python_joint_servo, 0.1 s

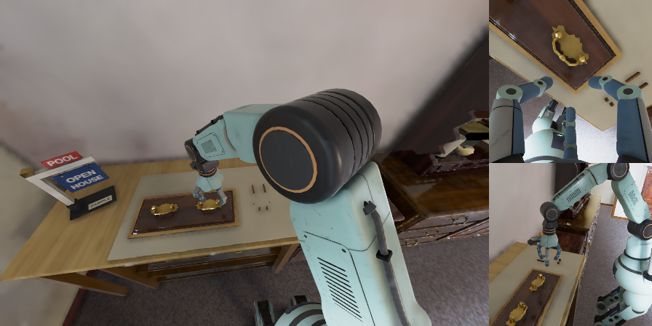R joints -34 27 96 -6 51 113, 419 286 167, 0 0 -100, 24 -97 0, 63, tips 0 -40 146, 35 20 146, -34 20 146. Torso joints 273. Base. Camera 53 202 724, 69 -7 -72, -10 -99 0
arm.servo_j([-0.589, 0.469, 1.676, -0.097, 0.885, 1.974])
arm.gripper.move(0.063)
arm.move_thumb(0.000, -0.040, 0.146)
arm.move_index(0.035, 0.020, 0.146)
arm.move_middle(-0.034, 0.020, 0.146)
torso.move(0.273)
base.move(0.000, 0.000, 0.000)

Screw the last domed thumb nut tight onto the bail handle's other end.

finish()
